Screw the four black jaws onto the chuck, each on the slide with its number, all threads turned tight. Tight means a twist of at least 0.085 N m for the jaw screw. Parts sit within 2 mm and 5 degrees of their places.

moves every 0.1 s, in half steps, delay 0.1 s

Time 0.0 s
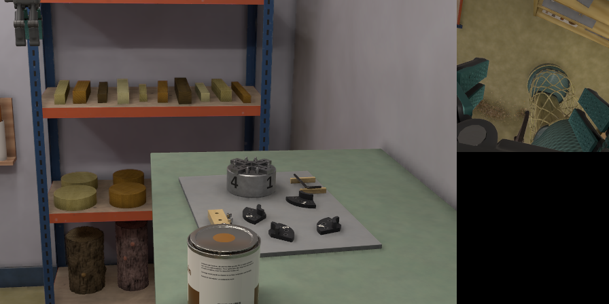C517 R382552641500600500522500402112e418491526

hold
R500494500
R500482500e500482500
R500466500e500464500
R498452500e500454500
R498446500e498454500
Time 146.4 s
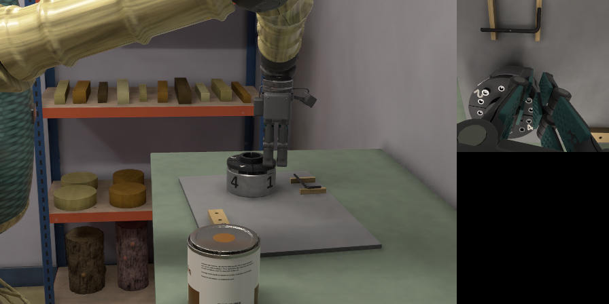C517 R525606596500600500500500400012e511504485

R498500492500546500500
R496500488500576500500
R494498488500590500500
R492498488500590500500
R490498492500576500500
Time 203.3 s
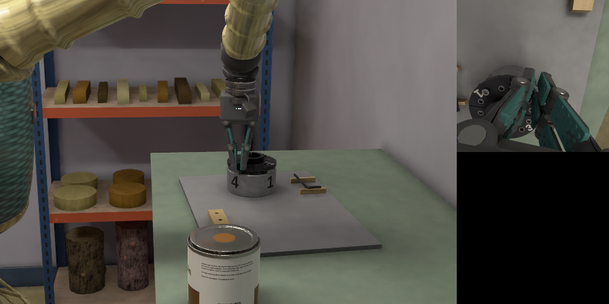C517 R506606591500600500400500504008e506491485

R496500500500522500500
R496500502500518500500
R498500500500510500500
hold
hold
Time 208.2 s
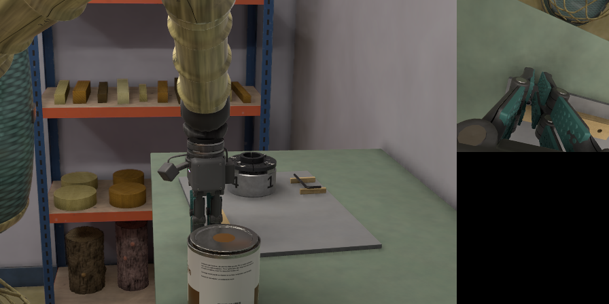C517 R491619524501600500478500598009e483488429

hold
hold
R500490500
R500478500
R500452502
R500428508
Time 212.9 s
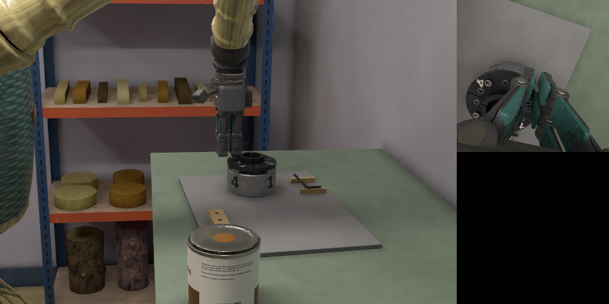C517 R500605609500600500478500598009e500480509

hold
hold
hold
hold
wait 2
R500500504500520500500
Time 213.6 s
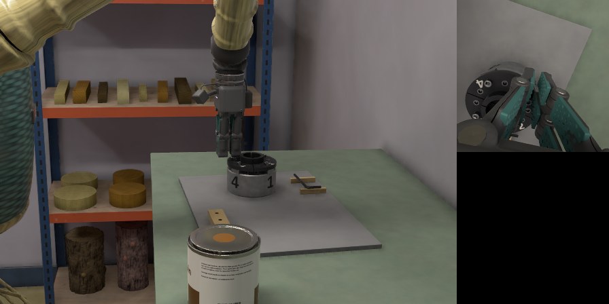C517 R500605609500600500478500598008e500480509

R500500510498546500500
R500500516498576500500
R504500520500600500500
R506500520500610498500
R512500518500612498500
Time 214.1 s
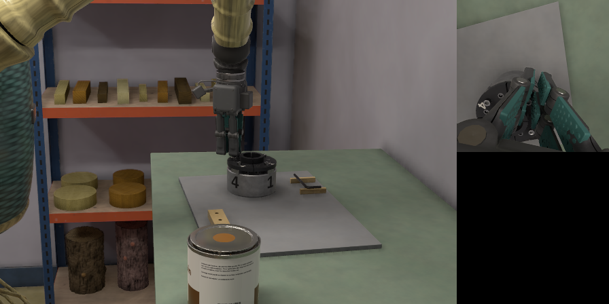C517 R500605612499600500540501592008e495474516

R514500516502610498500
R516500512502610498500
R518500508500604498500e450462558
R518500504500594498500e452466554
R514500502500570498500e464476538
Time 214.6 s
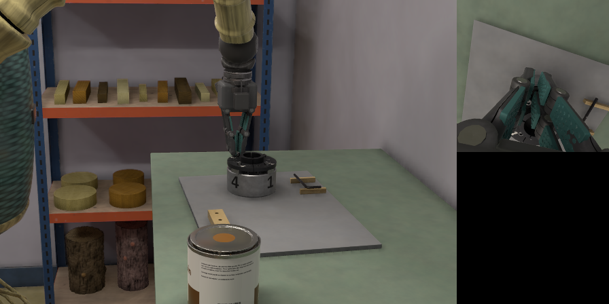C517 R504605616499600500599501515008e484464531

R508500500500540498504e476486524
R500500500500498498500e494496506
R492500502500462498500
R484500500500426500500
R482502494500400500500
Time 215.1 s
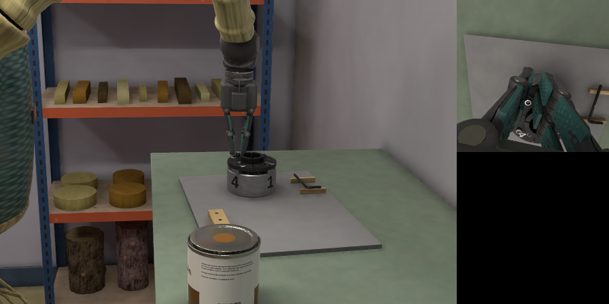C517 R505605616500600500600500510012e481462535

R482500490500388500500
R484500488500388500500
R486500484500388500500
R488502482500388500500
R492502480498394500500
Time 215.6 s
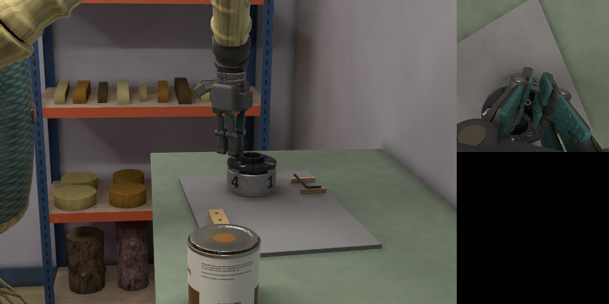C517 R500605613500600500543500591012e493472520

R498500482498406500500
R500500488500430500500
R500500494500460502495
R498500500500500500500
R498500508500538500500
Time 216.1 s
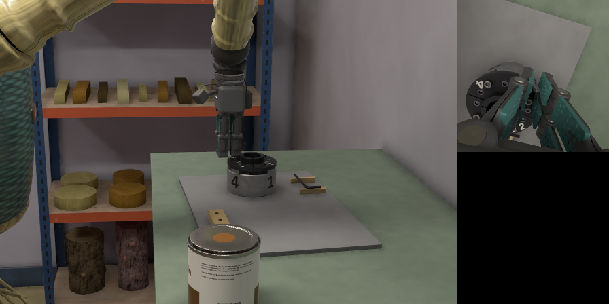C517 R500605609500600500481500598009e500480509

R498500516500574500500e474466540
R502500520500600500500e464456554
R506500522500612500497e460456558
R510500520500614500500e456458558
R514500518502612498500
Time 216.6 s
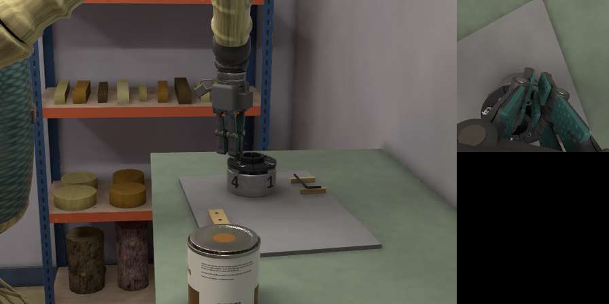C517 R501605613500600499558501582009e493472520

R516500514502610498500
R518500510500606498500
R518500506500596498500
R514500504502570498500
R508500502502540498504e476484526
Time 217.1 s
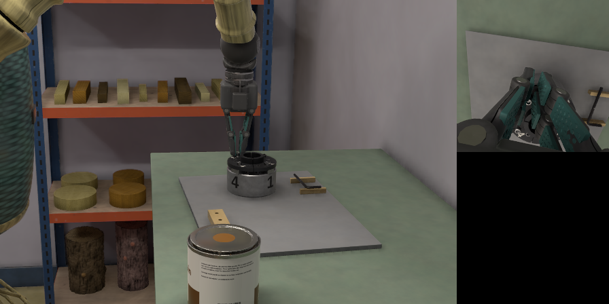C517 R505605616499600499600501500009e482463533

R500500502500500498500e492494510
R494500502500462498500e510506488
R486500502500424500500
R482500498500398500500
R482500494502386500500
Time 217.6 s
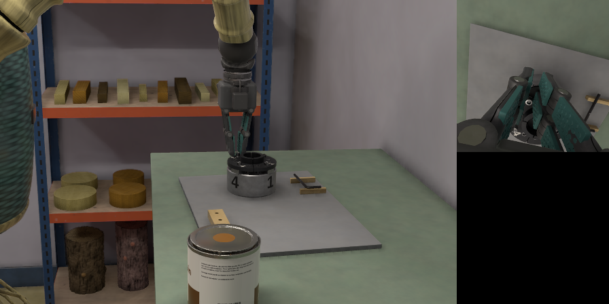C517 R503605615500600499596500527013e482463533

R484500490502384500500
R486500486500384502500
R488500484500386502500
R492500482500390502500
R496500482500400502500e534538450
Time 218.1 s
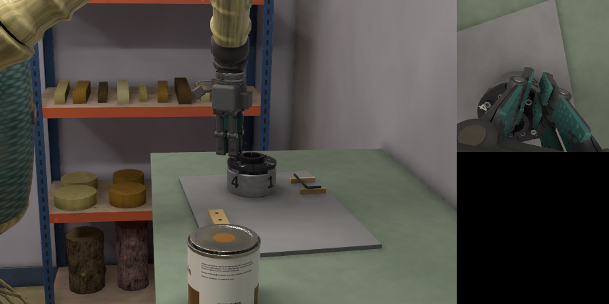C517 R500605612501600499525501597013e495473518

R498500488500426502500
R500502494500458500494
R500500500500498500500
R500500508500536500500
R500500516500574500500
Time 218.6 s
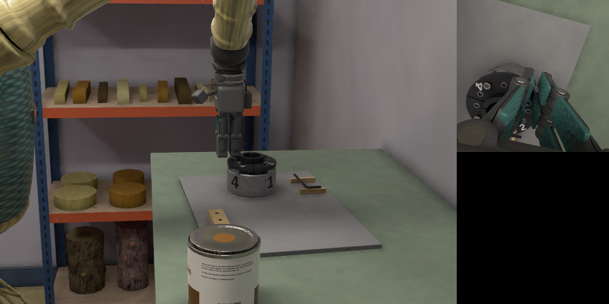C517 R500605610500600499487501599009e499479511

R502500520502600500500
R506500520502610500500
R512500520500612500500
R514500516500612498500
R518500514500612498500
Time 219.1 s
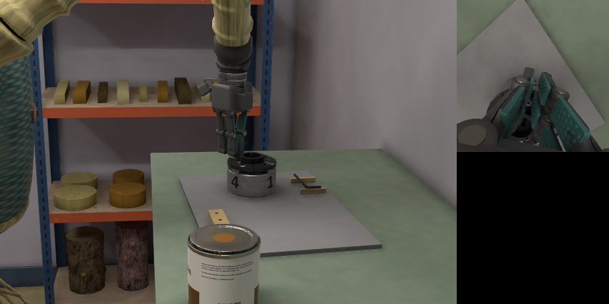C517 R501605614499600499573501568009e492470522

R518498508502606498500e450462554
R518498504502594498500e452466550
R514498502500570498500
R508498502500540498504
R500498502500500498500
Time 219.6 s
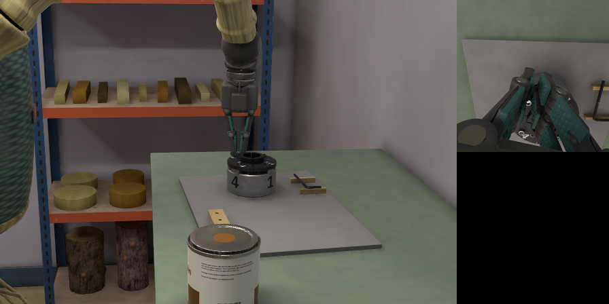C517 R506606616499600500600501492009e481462535

R494498502500462498500
R484500498500424498500
R480502494500400500500
R482500490498390500500
R484500486500388500500e542536448
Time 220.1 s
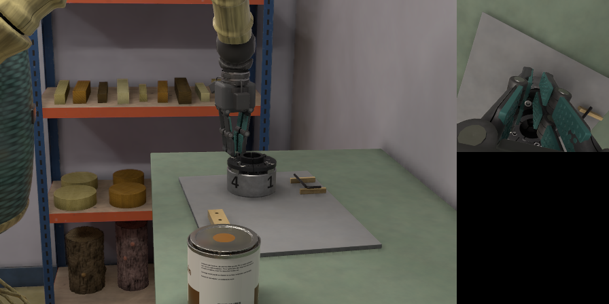C517 R502605615500600500588500547013e486465529

R486500484500386500500
R488500482500388500500
R492500480500394500500
R498500482500406500500
R500500488500430500500
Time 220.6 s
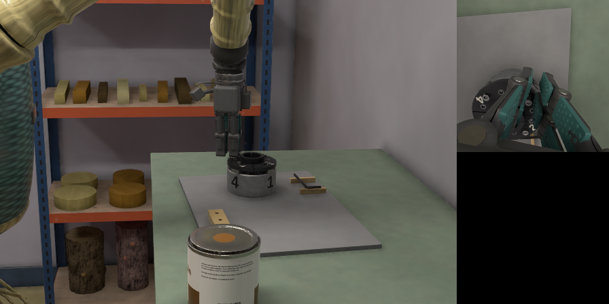C517 R500605611500600500505500600013e497476514

R500502492498456500500
R500500498498478500500
hold
hold
hold
hold
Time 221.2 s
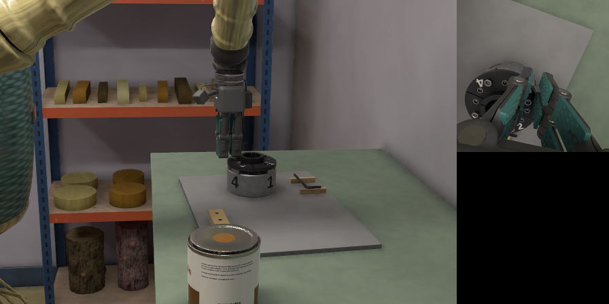C517 R500605609500600499477501597013e500480509

hold
hold
R498502502
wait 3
R500498504502522500494
R500498508502546500500
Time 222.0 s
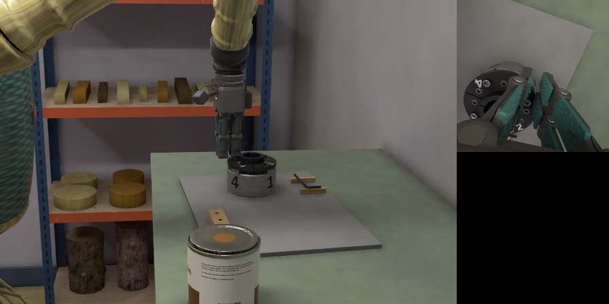C517 R500606609500600499477501597013e500480510

R500498516500576500500
R504498520500600500500
R508498522500610500500
R512498520502612500500e456454558
R516498516502612498500e452454560
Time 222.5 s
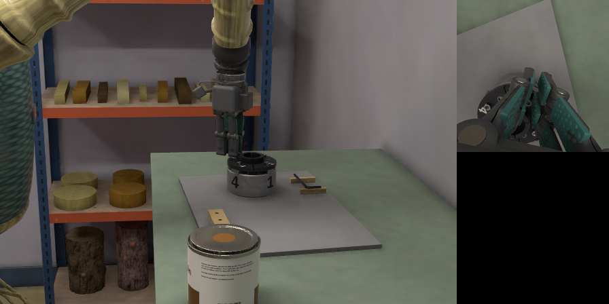C517 R500606613499600499549501587009e494473519

R518498512500612498500e452458558
R520498508500606498500e452464554
R518498504500594498500e454468550
R514498502500568498500
R510498500500540498504
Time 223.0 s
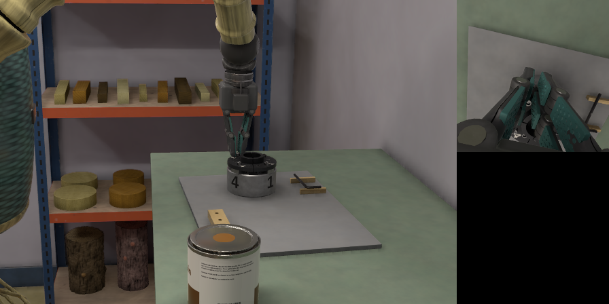C517 R505606616499600500600501507009e482463533

R502498500500500498500
R494498502498462498500
R484500498498426500500
R480500494500400500500
R480500490500388500500e542532448
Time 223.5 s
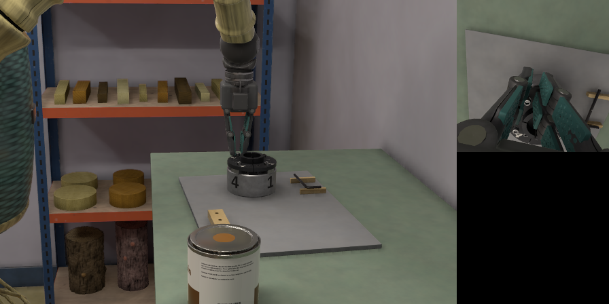C517 R504605616500600500598500518013e483464532

R482500488500386500500
R484500486500388500500
R490500482500390500500
R494502480500394500500
R496500482500404500500
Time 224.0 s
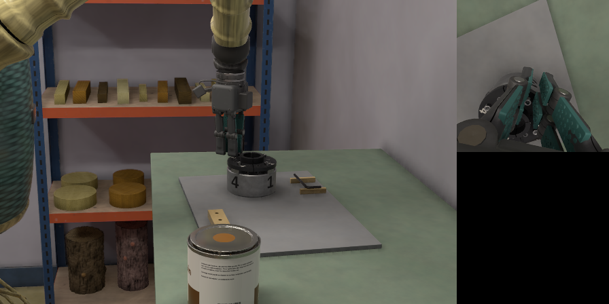C517 R500605612500600500533500594013e495474517

R498500488500430500500
R500500492500460500494
R500500500500500500500
R498500508500538500500
R498500516500574500500
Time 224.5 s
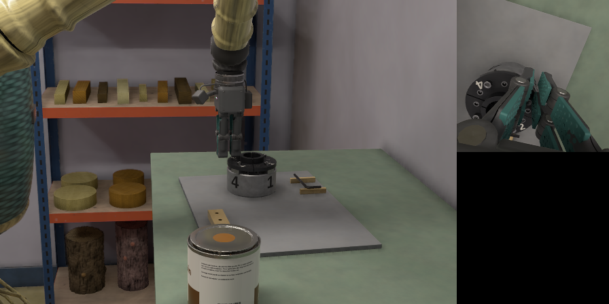C517 R500605609500600500483500599009e500480509

R502500520500600500500
R506500522500612500500e460454558
R510500520500614500500e456454560
R514500516502612500500e454458558
R516500514502610500500
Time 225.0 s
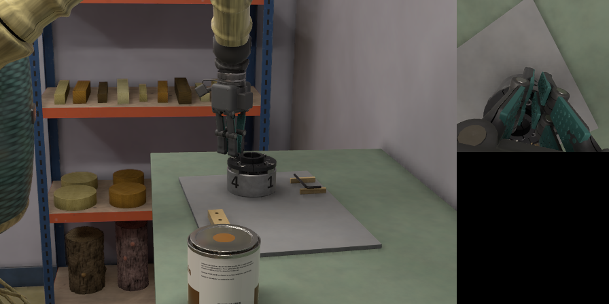C517 R501605614500600500566501575009e491470522

R518500510500604500500
R516500506500594498500
R514500502500570498500
R508500502500542498504
R500500502500500498500e490494508
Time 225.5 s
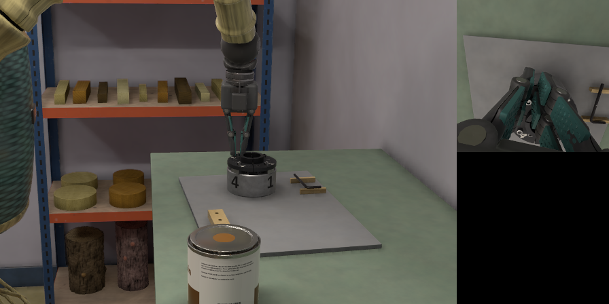C517 R505605616499600500600501496009e481462534

R492500502500462498500e508504490
R486500500500424500500e530518466
R482500498500398500500
R480500492502386500500
R482500488502384502500
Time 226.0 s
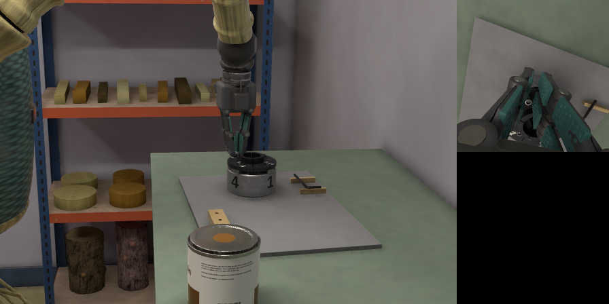C517 R503605615500600499593500537012e485464530

R486500486500384502500
R490502484500386500500
R492500482500394500500
R496498482500404500500
R500498486500428500500
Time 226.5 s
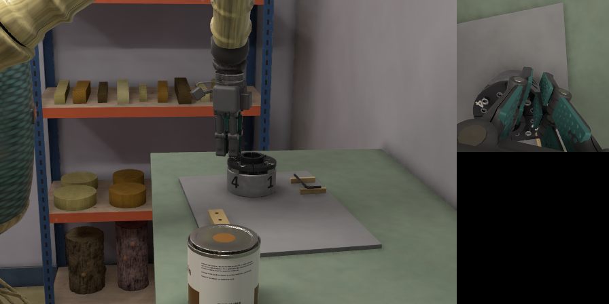C517 R500606611500600500515500599013e497476515

R500502492500458500494
R500500500500500500500
R498500508500538502500
R498500516500574500500
R502500520500600500500e464456554
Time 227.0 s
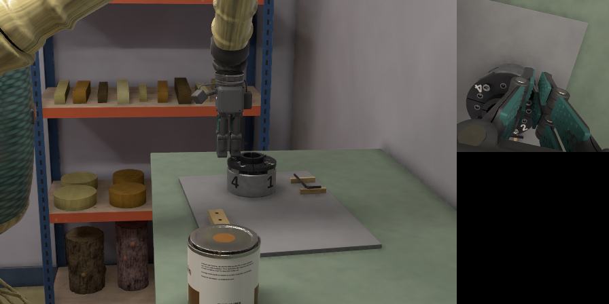C517 R500605610500600500493500600009e499479511

R506500522500612500497e458454558
R510500520500614500500e456456558
R514500516500612500500e454458558
R516500514500610500500
R518500510500606498500
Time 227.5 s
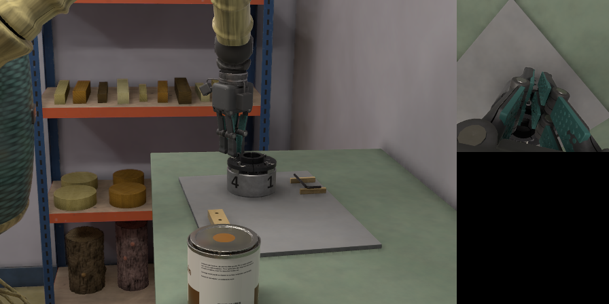C517 R502606615499600500580501560009e489468526

R518500506500594498500
R514498502500570498500
R508498502500540498504
R500498502500500498500
R492498500500462498500
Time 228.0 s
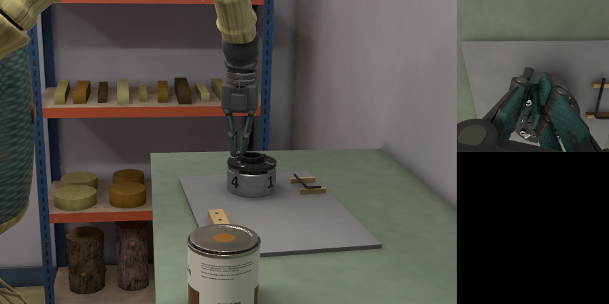C517 R506606616499600500599501490013e480462536

R486500496500426500500
R482500494500400500500e540528454
R482500490500388500500e542532450
R482500488500386500500
R484500486500388500500
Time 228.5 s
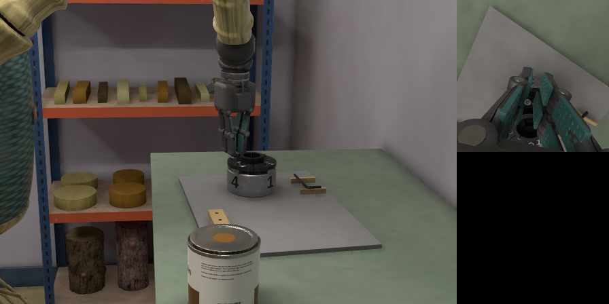C517 R502605615500600500582500557013e488467526

R490500482500390500500
R494502480500394500500
R496500482500406500500
R500500488500430500500
R500500492500456500500
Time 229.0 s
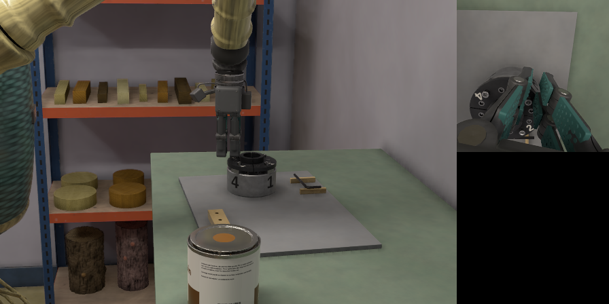C517 R500605610500600500498500600013e499478512

R500500496500478500500
hold
hold
R498500504500522500494
R498500510500548500500
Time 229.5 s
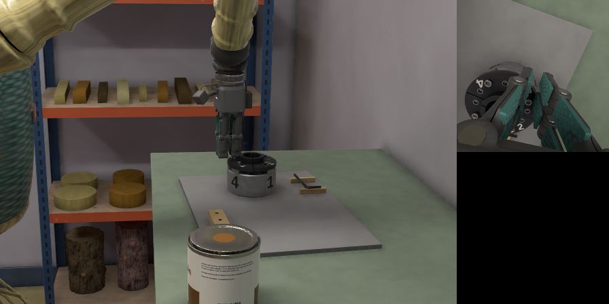C517 R500605609500600500477500597013e500481509

R500500516500576500500
R502500520500600500500
R506500520500610500500e458454560
R510500518500612500497
R514500516500612500500
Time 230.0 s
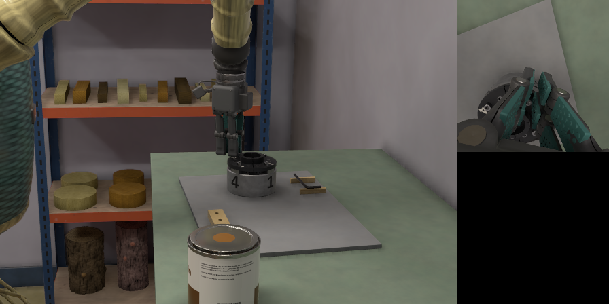C517 R500606613500600500548500587009e493472519

R516500512500612500500
R518500508500606498500
R516500504500594498500
R512498502500570498500
R506498500500540498504e472482530
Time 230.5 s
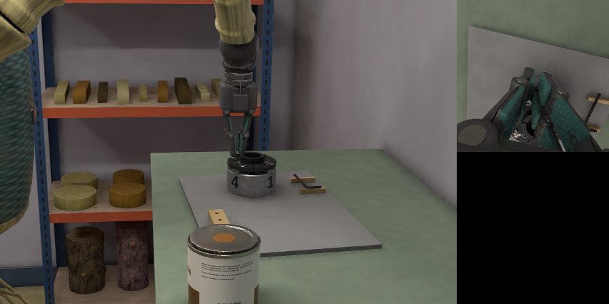C517 R505606616499600500600501507009e482463533

R500498500500500498500
R492498502498462498500
R486500500498426500500
R482502494500400500500
R482500490500390500500
